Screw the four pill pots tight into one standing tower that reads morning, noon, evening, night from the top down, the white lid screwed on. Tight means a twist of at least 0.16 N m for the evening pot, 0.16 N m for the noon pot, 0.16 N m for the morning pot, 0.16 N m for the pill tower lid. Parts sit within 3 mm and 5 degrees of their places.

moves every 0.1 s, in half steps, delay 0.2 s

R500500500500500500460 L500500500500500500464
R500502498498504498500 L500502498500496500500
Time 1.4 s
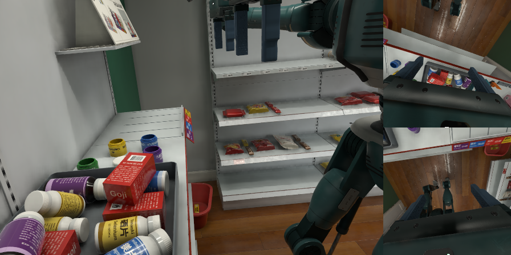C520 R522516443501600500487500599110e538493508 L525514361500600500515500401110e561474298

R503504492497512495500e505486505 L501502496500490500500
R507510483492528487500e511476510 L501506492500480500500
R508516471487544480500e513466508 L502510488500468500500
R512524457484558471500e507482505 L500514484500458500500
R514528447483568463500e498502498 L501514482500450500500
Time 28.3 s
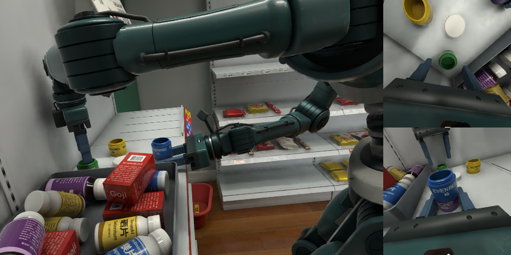C520 R472578403402517497496500600048e588571447 L429568397500600501549501413074e471506336

L500530498498498500496
L500532500
L500530500500500500500
L500522500
L500514500500500500475
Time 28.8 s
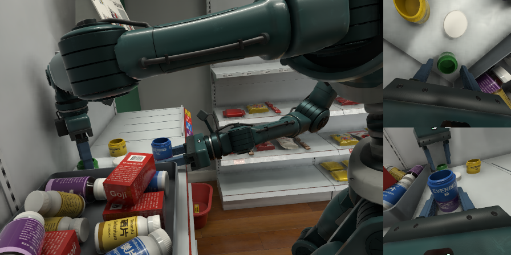C520 R472578403402517497496500600048e588571447 L429575397500600499550499413066e471509337

hold
hold
hold
L500498500
L502486500500500500492
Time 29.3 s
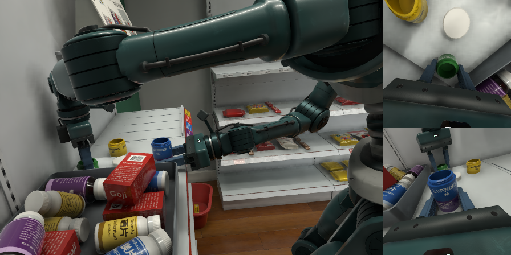C520 R472578403402517497496500600048e588571447 L429578397500600499550499413048e471510337

L510472501
L535458509
L560452515500496500500e502474474
L570456517500470500500e502476476
L562466515500442498500e500482488
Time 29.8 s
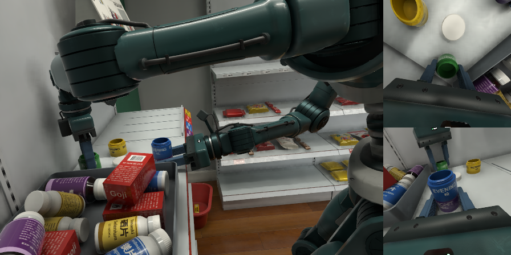C520 R472578403402517496496500600048e588570447 L436570398500600499550500414048e471506334

L549476511500418498500
L539478510500402498500
L535482509500396498500
L535484509498394498500
L535484507498396498500
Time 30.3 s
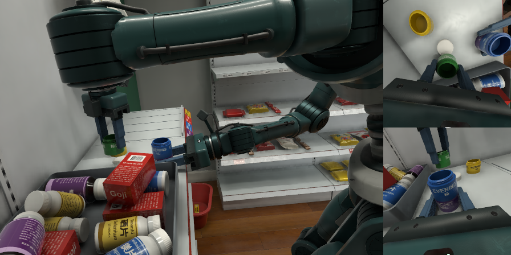C520 R472578403402517497496500600048e588571448 L448563401500600500592500462048e471503331

L535484509500396500500
L535484509500396500500
L537486510500396498500
L537486510500394498500e500494502
L537486510498394498500e499492506
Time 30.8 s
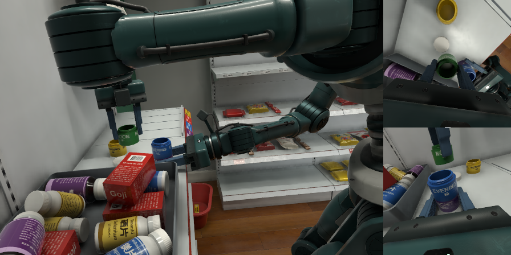C520 R472578403402517496496500600048e588571447 L458559404500600500579500561048e471503331

L537486510498394498500e497488506
L537490508498396498500e499494504
L535488507500396500500
L537488510500396500500
L537492510500396498500
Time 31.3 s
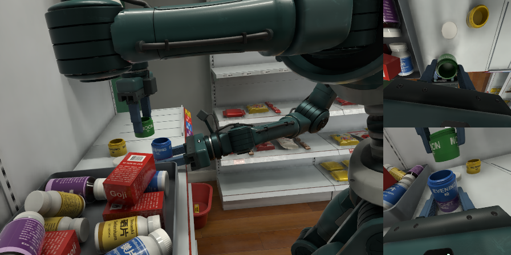C520 R472578403402518496496500600048e587571448 L467556406500600500504500600048e471501332

L537496510498396498500
L537502510498398498500
L533506509500406500500
L521510505500428500500
L510512501500452498500
